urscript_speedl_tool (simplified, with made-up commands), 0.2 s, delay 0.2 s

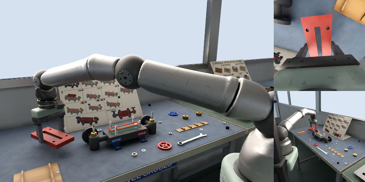R -338 356 713, 1 100 0, -56 0 -83, 78. Camera 1262, 0 24 97, 100 0 0

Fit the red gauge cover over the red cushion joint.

speedl(in_tool([0.145, -0.136, -0.135, 0.00, 0.00, -0.76]), a=5)
rq_move(97)
